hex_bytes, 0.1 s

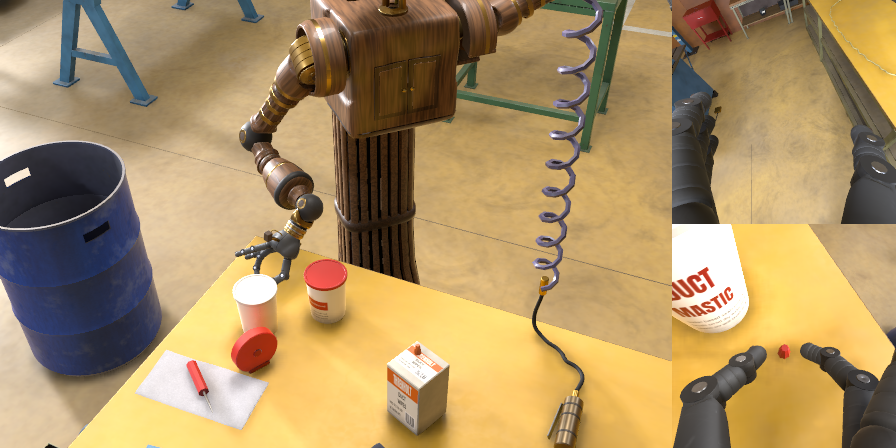R -261 1438 1558, -57 69 -44, -68 -10 72, 32, tips 0 -26 145, 23 102 129, 0 23 146, -23 103 129. L 845 779 1775, 78 50 -38, -57 33 -75, 126, tips 0 76 145, 23 -74 147, 0 -74 147, -23 -74 147. Camera 1493, -3 63 78, 100 4 0

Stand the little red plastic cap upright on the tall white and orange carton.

7D77F985E800800800D7F8008627E58007E481C8007697D68007E581C800800800800800800000800800800800800800800800800800800800
